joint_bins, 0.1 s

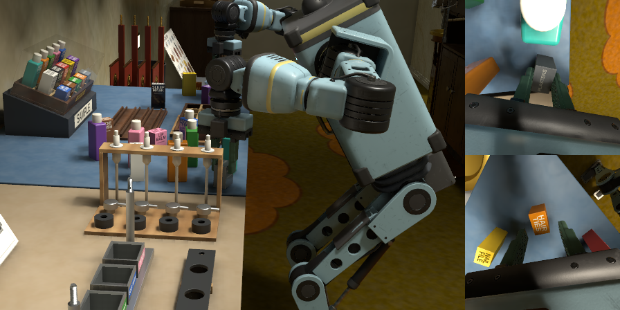R joints 119 79 -77 128 96 -99 -6, 385 -366 84, 0 0 -100, -82 57 -1, 52. L joints 133 96 -98 129 -88 94 -77, 343 444 45, 0 0 -100, -94 35 0, 29. Torso joints 356. Base. Camera 298 1829 525, 2 -95 -31, -100 -3 4

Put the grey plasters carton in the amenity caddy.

128 128 128 128 128 128 128 120 129 128 131 128 130 131 128 53 128 128 128 128
